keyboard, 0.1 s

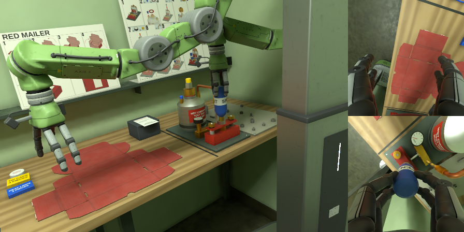R 154 255 1009, 0 100 0, 1 0 100, 28, tips 19 -21 146, 18 23 146, -18 23 146, -18 -24 146. L -345 279 619, 0 100 0, -74 0 68, 126, tips 18 74 147, 18 -74 147, -18 -74 147, -18 74 147. Base. Camera 458, -4 31 95, 99 12 0

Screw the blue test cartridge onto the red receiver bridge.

R> a1 f2 x15
